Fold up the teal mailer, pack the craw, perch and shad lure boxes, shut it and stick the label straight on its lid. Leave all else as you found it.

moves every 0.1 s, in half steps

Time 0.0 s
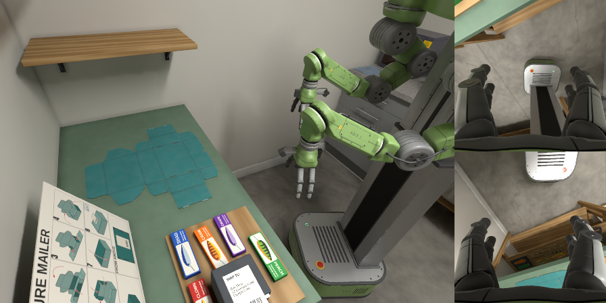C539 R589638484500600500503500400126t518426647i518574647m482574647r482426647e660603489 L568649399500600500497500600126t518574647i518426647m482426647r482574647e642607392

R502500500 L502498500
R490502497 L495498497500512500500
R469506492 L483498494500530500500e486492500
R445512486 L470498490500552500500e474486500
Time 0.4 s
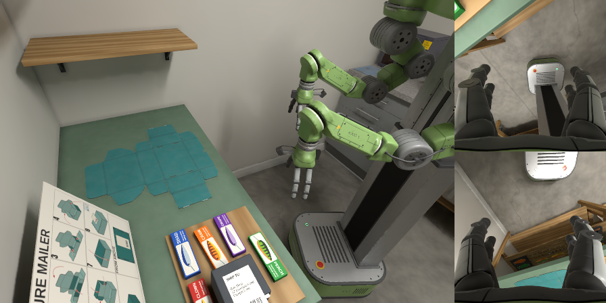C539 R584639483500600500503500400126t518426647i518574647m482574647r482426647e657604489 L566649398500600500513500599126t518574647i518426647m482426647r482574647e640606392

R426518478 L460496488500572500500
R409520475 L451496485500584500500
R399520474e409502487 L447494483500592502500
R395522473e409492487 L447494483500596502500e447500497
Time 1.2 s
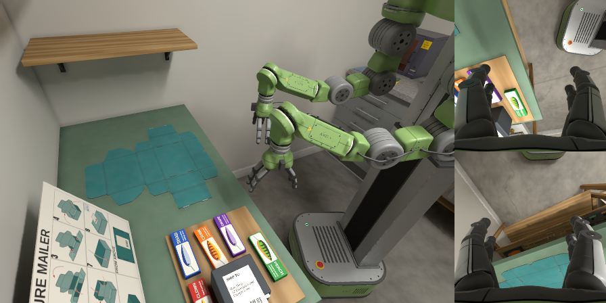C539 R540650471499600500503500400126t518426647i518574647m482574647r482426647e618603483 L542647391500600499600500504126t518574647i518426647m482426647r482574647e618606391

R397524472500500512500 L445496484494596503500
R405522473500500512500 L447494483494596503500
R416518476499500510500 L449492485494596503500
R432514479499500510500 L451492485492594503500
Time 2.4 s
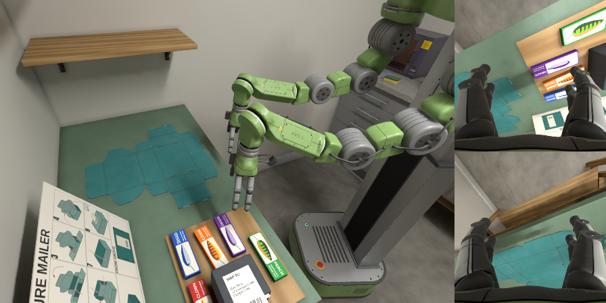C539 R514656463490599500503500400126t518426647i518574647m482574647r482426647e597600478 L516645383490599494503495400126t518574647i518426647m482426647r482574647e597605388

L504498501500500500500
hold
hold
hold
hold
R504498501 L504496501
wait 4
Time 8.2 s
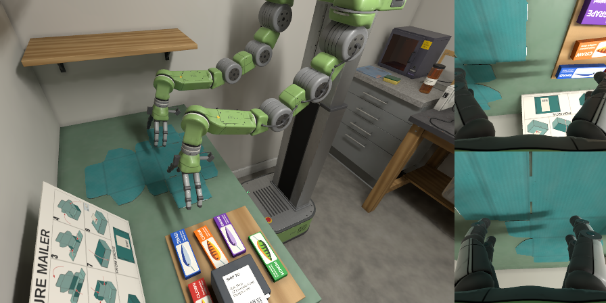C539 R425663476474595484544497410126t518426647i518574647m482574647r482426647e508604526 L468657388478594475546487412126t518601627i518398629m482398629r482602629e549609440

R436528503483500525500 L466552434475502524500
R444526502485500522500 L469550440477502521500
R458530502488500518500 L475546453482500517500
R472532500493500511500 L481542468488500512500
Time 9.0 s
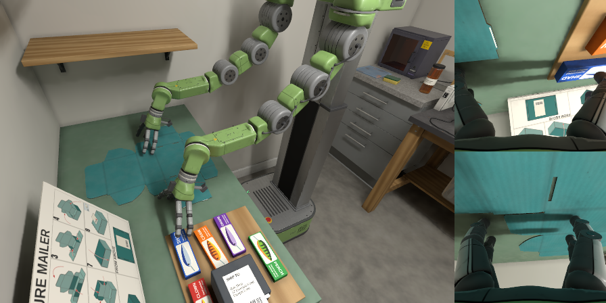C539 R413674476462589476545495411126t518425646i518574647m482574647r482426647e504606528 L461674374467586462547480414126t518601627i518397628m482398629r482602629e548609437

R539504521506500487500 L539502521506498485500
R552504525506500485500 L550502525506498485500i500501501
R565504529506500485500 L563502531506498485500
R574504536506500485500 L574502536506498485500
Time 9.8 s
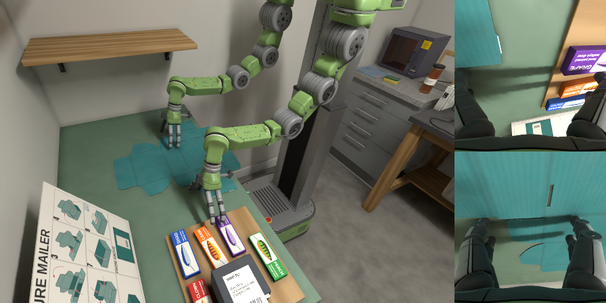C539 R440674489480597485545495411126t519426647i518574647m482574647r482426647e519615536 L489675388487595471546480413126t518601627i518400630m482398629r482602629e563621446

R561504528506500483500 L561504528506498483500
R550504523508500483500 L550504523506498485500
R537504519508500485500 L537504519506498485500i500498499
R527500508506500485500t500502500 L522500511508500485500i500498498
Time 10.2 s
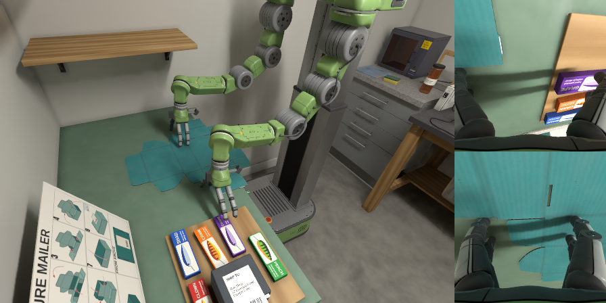C539 R450675494491599491544496411126t519426647i518574647m482574647r482426647e523616538 L499675393497597476545480413126t518601627i518398629m482398629r482602629e567623448

R519484489504500487500 L498492502512500484500i500498499
R521470477505500489500 L481482497514498486500
R547470477505500491500t500499500 L475480497517498494500i500499500
R579480485505500493500 L480484501518500497500i500501501
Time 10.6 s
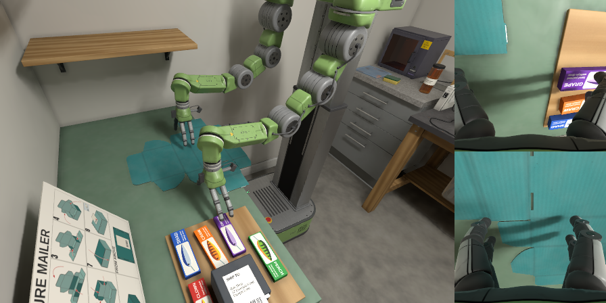C539 R458670490498600494544496410126t519427647i518574647m482574647r482426647e523614535 L495673393505599488544487411126t518601627i518396628m482398629r482602629e559617442

R604492495507500495500e556506512 L492490503e482484484
R613498500507500495500 L501494504502500502500i500501500e493500495
R605500501507500493500
R587506502507500493500
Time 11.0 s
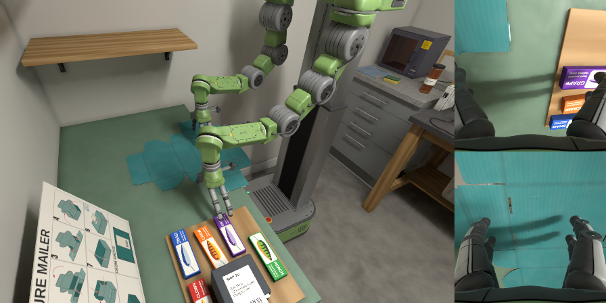C539 R481670489501600500544499410126t519426647i518574647m482574647r482426647e537616540 L495672393504599490544489411126t518601627i518398629m482398629r482602629e557615440

R559518502
R536528501504500497500
R518534501
R506530501
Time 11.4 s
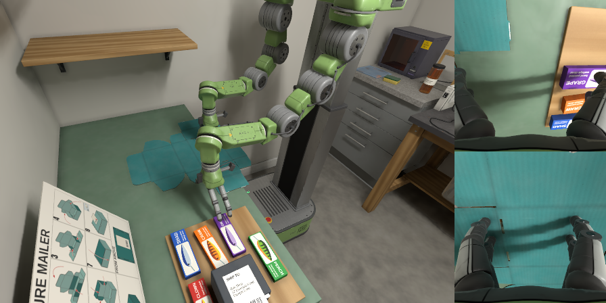C539 R487676489503600502544500410126t519426647i518574647m482574646r482426647e541619542 L494672393505599490544489411126t518601627i518398629m482398629r482602629e557615440

R502516502
R503512504t499500500
hold
hold
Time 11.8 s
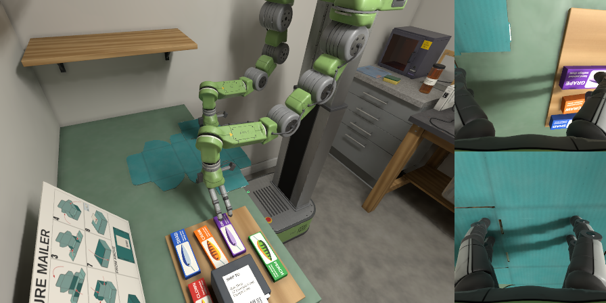C539 R487676489503600501544500410126t518426647i518574647m482574646r482425646e541619542 L494672393504599490544489411126t518601627i518398629m482398629r482602629e557615440

hold
Rr500502501
L498500500
Rm500499501
L498500500
hold
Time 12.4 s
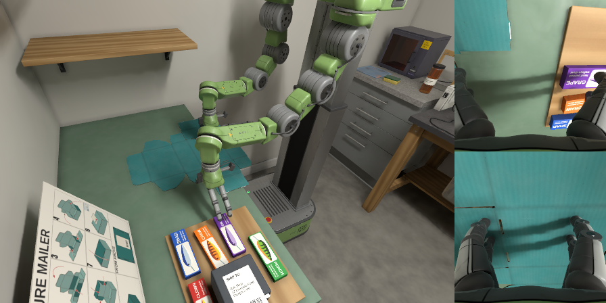C539 R487676489503600501544500410126t518426647i518574647m482574647r482425646e541619542 L494672393504599490544489411126t518601627i518398629m482398629r482602629e556615440

hold
R503512504497500507500
R505512505494500515500r500503501
R507512505491500521500m500499500
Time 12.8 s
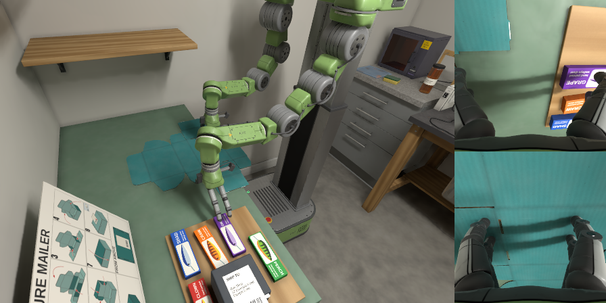C539 R488676489495600497544500410126t518425646i518574646m482574647r482426647e544621544 L494672393504599490544489411126t518601627i518398629m482398629r482602629e556615440

R507514507488500528500
R507514507486500530500
R507514505486500530500t500501501 L499500504
R505514503489500524500 L487506520
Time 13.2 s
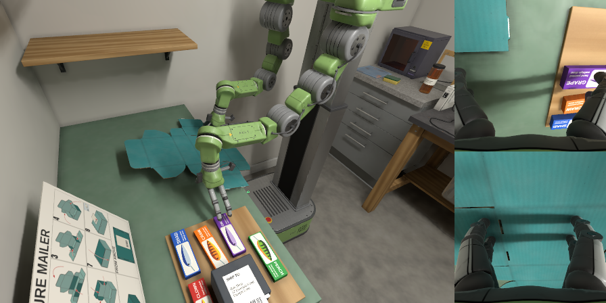C539 R488676490474596487544500410126t518425647i518574646m482574646r482426646e555625554 L494672394504599490544489411126t518601627i518398629m482398629r482602629e556615440

R503514504492500517500 L475512538500502500500
R501514504495500511500 L474510546
R498512502498500502500t500502500 L480506545
R498512500503500493500 L486504532
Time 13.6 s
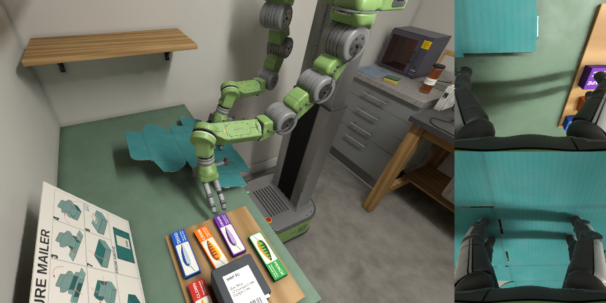C539 R489676490469594485543500410126t519425646i518574646m482574647r482425646e558626558 L489674403504599491543490410126t518601627i518402632m482398629r482602629e554615444

R496512499508498485500 Li500492494
R494512499513498476500 Li500494495
R494514499516500469500 L500498500
R494514499518500467500r500503502 L497494507502500500500
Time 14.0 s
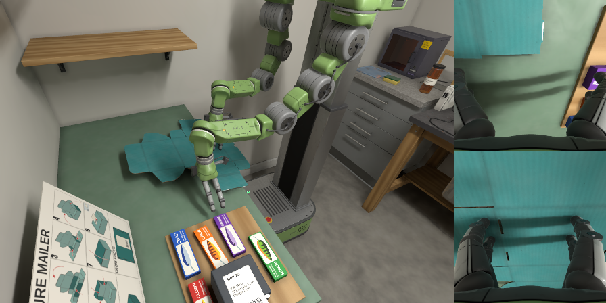C539 R488676489487599493543500410126t519425646i518574646m482574646r482425646e551624550 L488674404504599490543490410126t518601627i518397628m482398629r482602629e554615445

R496514499518498467500t500503502i500499501 L492488515504500501500
R498514500514498474500 L488482528
R500514502509500480500 L483478539
Rt499503501 L481480549i500499499
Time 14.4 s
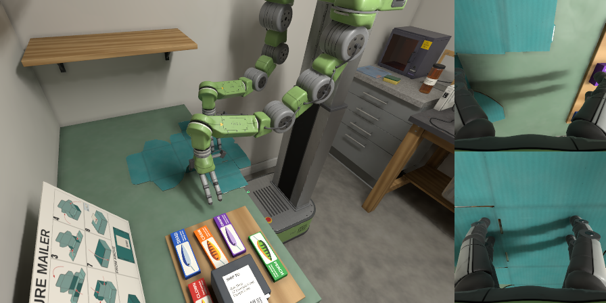C539 R487676489504600501543500410126t519426647i518573647m482574647r482425647e541619542 L485670410504600492543491410126t518601627i518398629m482398629r482602629e553615447

R503514506t499503501r500504502 L478490558
R503514506502498498500 L478506558
L480522555
Rr500504501 L482532547
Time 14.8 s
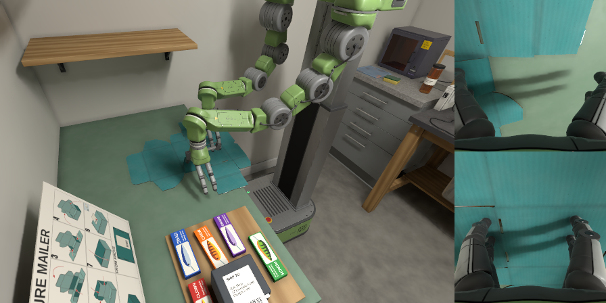C539 R487676489504600502544500410126t518427647i518574647m482574646r482425647e541619541 L481673422504600492543491410126t518601627i518397628m482398629r482602629e551615451

Ri500500499r500505501 L491530538t500497502i500503501m500503502r500497502
Rt500501500 L513514533t500495504i500507504m500506503r500494503
Rm500498501 L535496533t500493506i500509505m500508505r500492505
L550482537t500489509i500507504m500512507r500489507
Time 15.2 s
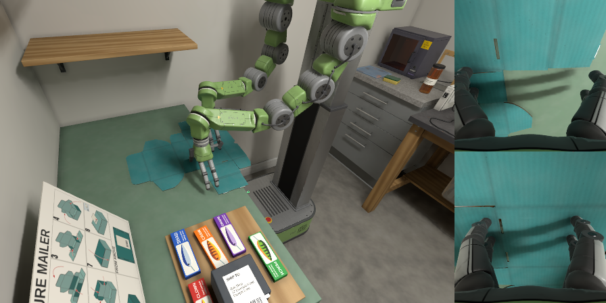C539 R487676489504600502544500410126t518427647i518574646m482575646r482426646e541619541 L485674430503600492543491410126t518594632i518406634m482405633r482595633e555618455

R504510501 L561478542t500488510i500507505m500507505r500493505
R502496500498500502500t500500499 L571484542499502506500t500490507m500510507r500490507
R495480495497500507500 L579490541496502513500t500496503i500505504m500505504
R467476484t500499499m500498501 L589492544494500517500t500498501i500506504m500505503
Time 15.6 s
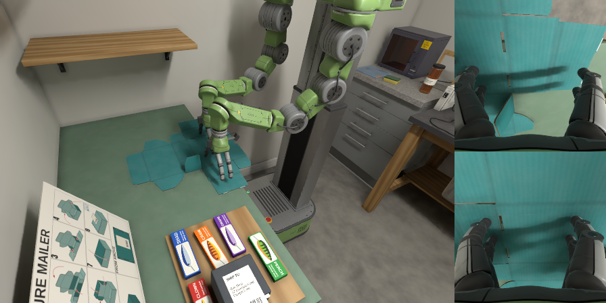C539 R486674488501600500543500410126t518427646i518574646m482573647r482429648e541619542 L500671439496599490543492410126t518584641i518413639m482415640r482585640e573625462

R442486474498500502500t500499500m500501500r500499499e475488481 L595492545493500521500i500505503m500505503r500494503e628538534
R442504476r500497499 L595494545493502523500t500489504i500518507m500519507r500481507
R457516484 L593498545493502521500t500501500i500502501m500501501r500498501
R479524491 L592502550491500521500t500492503i500514506m500514505r500486505
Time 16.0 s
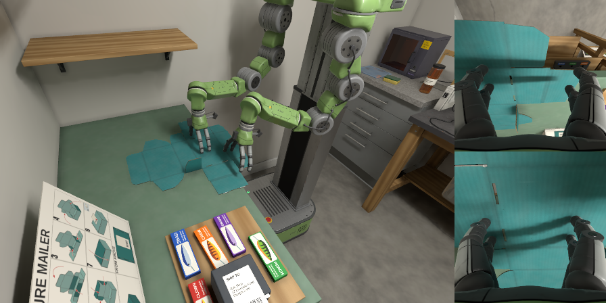C539 R475675483501600500543500410126t518427646i518574646m482574647r482427647e532617535 L520670449479596484544495410126t518580643i518423643m482424644r482575645e602631469

R496530499r500499500 L589508554491500521500t500503499i500495499m500493498r500508497
R503520504 L587510554489500524500
Rt500500501i500500501 L582518551489500524500
R503520504m500499500 L562542540491502520500m500497498
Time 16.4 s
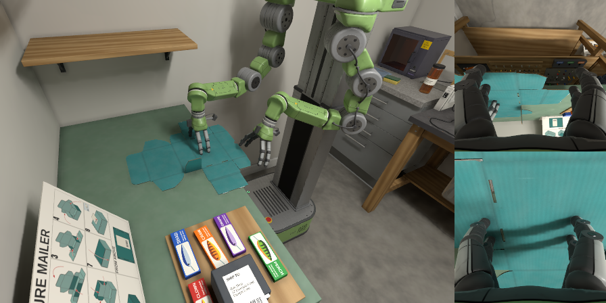C539 R474676483499600500543500410126t518426646i518574646m482574647r482425646e531617534 L538673461463590476545495411126t518581642i518420643m482419643r482581643e633627465

L538564527492502515500t500501500
L503568508497502508500
L477556493501500504500
Rt500502501r500502501 L470508488500500502500
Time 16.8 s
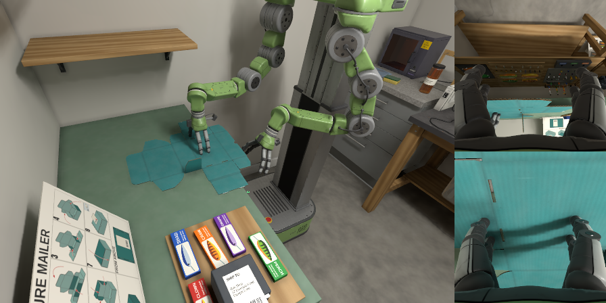C539 R474676483500600500543500410126t519425647i518574647m482574647r482425646e531617534 L538686461457587474545495411126t518582642i518419643m482419642r482581642e639625459

L472462488
L472442488501500496500
Rt500502500 L466438489503498493500
Rr500502501 L460444486505498491500
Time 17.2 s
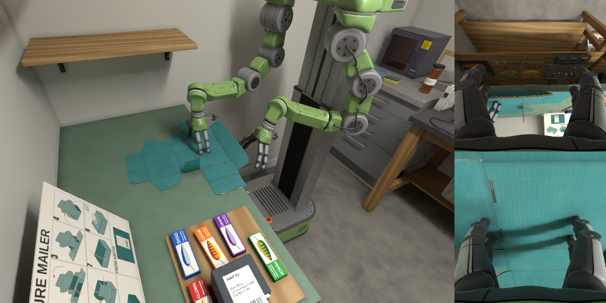C539 R474676483499600500543500410126t518425646i518575647m482574646r482425646e531617534 L533674459460588475543495410126t518582642i518419643m482420643r482581642e635627464

Ri500499500r500503501 L455454484506496487500
L453464482508496485500m500498500
L453472480510496482500m500499500
Rt500503501 L454480478509496480500
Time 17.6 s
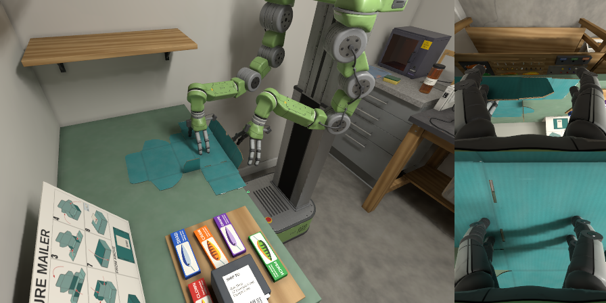C539 R474676483499600500543500410126t519425646i518575646m482574646r482425646e531617534 L524667455469593481543496410126t518582642i518419643m482417642r482581642e619630469

Rr500503501 L452486478507496479500
Ri500498501 L450494477507496481500
Rr500503501 L448504477508496483500m500502501
Rt500503502i500497501 L454510478506496485500m500503501
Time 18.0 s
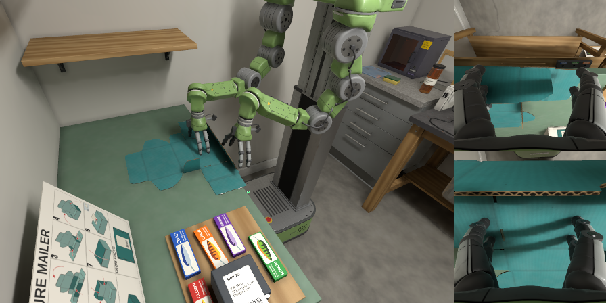C539 R474676483499600500543500410126t519426646i518575646m482575646r482426646e531617534 L515667451482598487543496410126t518582642i518419643m482416641r482581642e600630468

Rm500498501r500503501 L467512484505496489500
L496500499501498496500m500504502
Ri500497501 L525488508496498501500t500497502i500504502m500505503r500497502
L551486507494498503500t500494503i500506503m500506503r500495503
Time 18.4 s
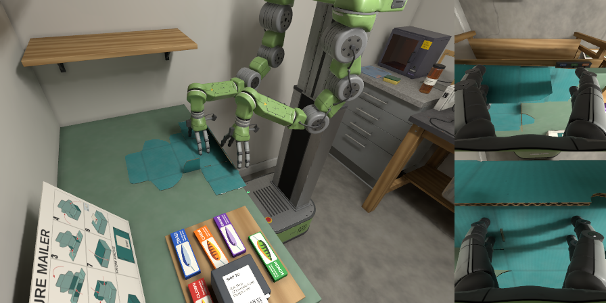C539 R474676483499600500543500410126t519426647i518575646m482575646r482426646e531617534 L516666451484598487543495410126t518580644i518421644m482417642r482580643e597629468

Ri500496501 L564490497t500492504i500508504m500509505r500493504
Ri500496502 L566500479498498498500t500489502i500510502m500513504r500489502
Rm500497501r500504501 L561512463499498494500t500492501i500504501m500511503r500495501
L556520454i500504500r500496500
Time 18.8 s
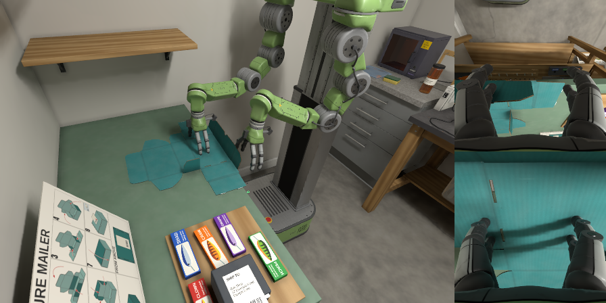C539 R474676483499600500543500410126t519426647i518575646m482574646r482426646e531617534 L530667445486598486544494410122t518568647i518430647m482430646r482570646e609629470

Rr500504502 L548520451501500496500t500506499i500506502m500506502r500494502
Ri500496502 L536516454t500494504i500523504m500522504r500477504
Rt499504501 L521510465t500479506i500538503m500538503r500462503
Rm500498502 L511506480t500498500i500496499m500497499r500503499
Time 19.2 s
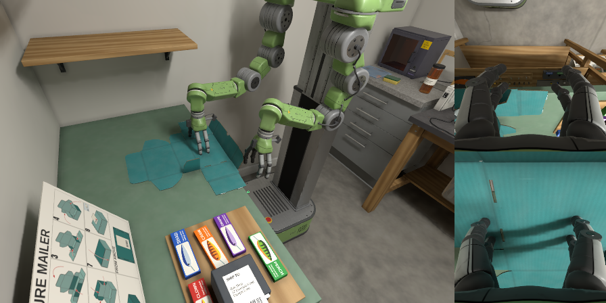C539 R474676483500600500543500410126t518426646i518575646m482574646r482426647e531617534 L537670436487598487543494410084t518557651i518457651m482457650r482543650e613629474

Ri500495502 Lt500507496i500480496m500481496r500519496
Lr500523496
Rm500497501
Lm500496499
